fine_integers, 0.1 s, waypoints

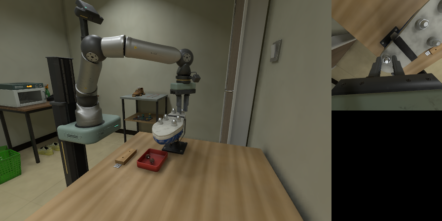R 616 -32 182, 0 0 -100, -64 -77 0, 27. Base. Camera 742 -694 348, -29 92 -25, 95 30 1
61598,-3171,18218,29557,-10634,-8,2672,0,0,0

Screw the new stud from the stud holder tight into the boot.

61631,-3132,18192,29536,-10718,-10,0,2,-60,0
